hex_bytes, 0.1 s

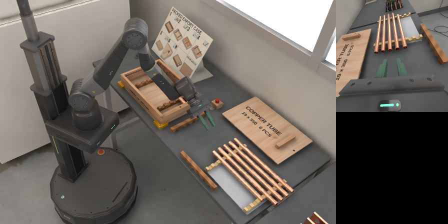R 228 1139 1058, 54 57 -62, -81 14 -58, 25. Base. Camera 1225, 2 70 71, 100 -3 0

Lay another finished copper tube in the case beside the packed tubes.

8AE8199057F08017EEC4D800800800
